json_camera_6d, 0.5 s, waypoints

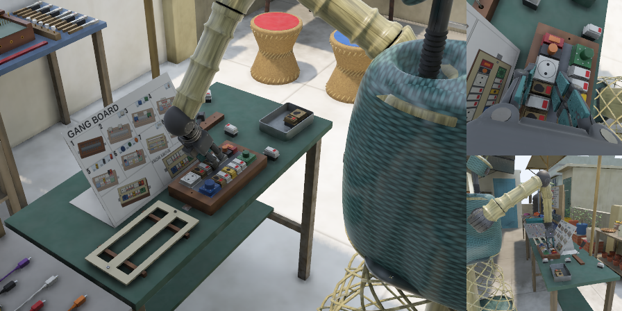R -69 4 1757, 33 43 84, 81 33 -49, 40. Base. Camera 1905, -2 -81 -59
{"arm": {"position": [-0.069, 0.004, 1.757], "rotation": [0.487, -0.840, 0.237, 0.808, 0.331, -0.487], "gripper": 0.040}, "base": [0.000, 0.000, 0.000]}

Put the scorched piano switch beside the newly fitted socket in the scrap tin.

{"arm": {"position": [-0.061, -0.049, 1.730], "rotation": [0.487, -0.841, 0.237, 0.808, 0.331, -0.487], "gripper": 0.031}, "base": [0.000, 0.000, 0.000]}
